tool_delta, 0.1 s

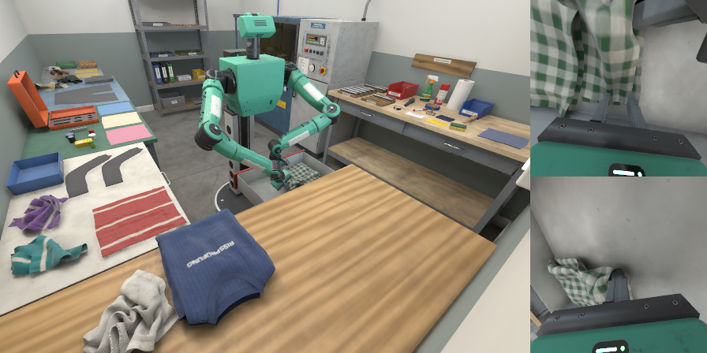R 150 848 1091, 42 83 35, -68 55 -49, 0. L 83 846 1196, 4 100 1, -82 4 -57, 32. Base. Camera 1555, 2 58 82, 100 -3 0

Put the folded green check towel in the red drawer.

R500502502499500500501 L500506500500500500505 B500500500
